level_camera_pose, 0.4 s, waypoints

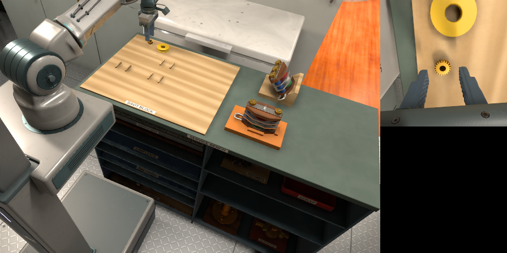R -139 732 1184, 0 100 -1, -31 -1 -95, 41. Base. Camera 1585, 6 76 65, 100 -7 0
R465683546500600499469499405041 B500500500

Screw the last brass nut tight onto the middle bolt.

R465689546501600500469500405041
